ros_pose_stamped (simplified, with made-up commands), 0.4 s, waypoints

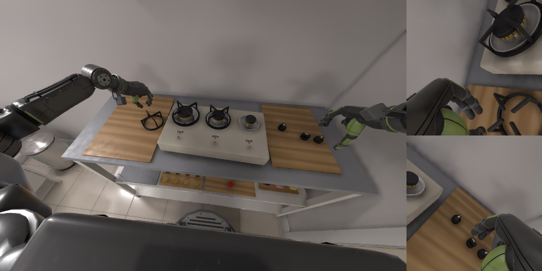R 398 -373 201, 0 1 -100, 100 0 0, 78, tips 15 0 125, 24 93 125, 7 94 125, -10 41 65, -22 39 59. L 568 338 116, 17 17 -97, -71 70 0, 17, tips 15 -31 125, 24 -63 126, 6 -63 125, -10 -41 66, -21 -39 60. Base. Camera 95 7 547, 59 6 -80, 10 -99 0
right_pose: {position: {x: 0.3975, y: -0.3731, z: 0.2011}, orientation: {x: -0.706, y: -0.708, z: -0.003, w: 0.003}}
right_gripper: {position: 0.0785}
right_thumb: {thumb_x: 0.0152, thumb_y: 0.0001, thumb_z: 0.1247}
right_index: {index_x: 0.0240, index_y: 0.0933, index_z: 0.1255}
right_middle: {middle_x: 0.0066, middle_y: 0.0939, middle_z: 0.1252}
right_ring: {ring_x: -0.0098, ring_y: 0.0407, ring_z: 0.0655}
right_little: {little_x: -0.0216, little_y: 0.0387, little_z: 0.0593}
left_pose: {position: {x: 0.5678, y: 0.3380, z: 0.1162}, orientation: {x: -0.382, y: 0.916, z: 0.047, w: 0.115}}
left_gripper: {position: 0.0175}
left_thumb: {thumb_x: 0.0149, thumb_y: -0.0308, thumb_z: 0.1246}
left_index: {index_x: 0.0235, index_y: -0.0633, index_z: 0.1257}
left_middle: {middle_x: 0.0061, middle_y: -0.0632, middle_z: 0.1255}
left_ring: {ring_x: -0.0097, ring_y: -0.0405, ring_z: 0.0663}
left_little: {little_x: -0.0213, little_y: -0.0387, little_z: 0.0595}
base: {forward: 0.0000, left: 0.0000, turn_left: 0.000}

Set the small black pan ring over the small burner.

right_pose: {position: {x: 0.3976, y: -0.3735, z: 0.2011}, orientation: {x: -0.706, y: -0.708, z: -0.004, w: 0.004}}
right_thumb: {thumb_x: 0.0150, thumb_y: 0.0002, thumb_z: 0.1247}
right_index: {index_x: 0.0240, index_y: 0.0930, index_z: 0.1254}
right_middle: {middle_x: 0.0066, middle_y: 0.0942, middle_z: 0.1251}
right_ring: {ring_x: -0.0099, ring_y: 0.0408, ring_z: 0.0649}
right_little: {little_x: -0.0214, little_y: 0.0388, little_z: 0.0594}
left_pose: {position: {x: 0.5669, y: 0.3384, z: 0.0703}, orientation: {x: -0.382, y: 0.916, z: 0.047, w: 0.115}}
left_gripper: {position: 0.0179}
left_thumb: {thumb_x: 0.0149, thumb_y: -0.0314, thumb_z: 0.1247}
left_middle: {middle_x: 0.0061, middle_y: -0.0638, middle_z: 0.1255}
left_little: {little_x: -0.0211, little_y: -0.0387, little_z: 0.0596}
base: {forward: 0.0000, left: -0.0002, turn_left: 0.000}
